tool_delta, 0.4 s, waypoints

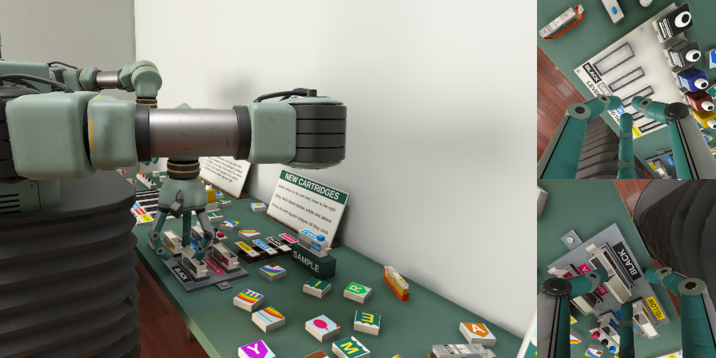R -149 339 700, 0 100 0, -90 0 43, 55, tips 0 -36 146, 31 18 147, -31 18 147. L -346 261 1131, 0 100 0, 83 0 55, 17, tips 0 16 147, 14 -8 147, -14 -9 146. Base. Camera 390, 1 26 97, 100 -5 0

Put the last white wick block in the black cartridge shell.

R500500500500500500486t500506499i493496498m507495498 L500500500500500500501t500500500i500500500m500500500 B500500500
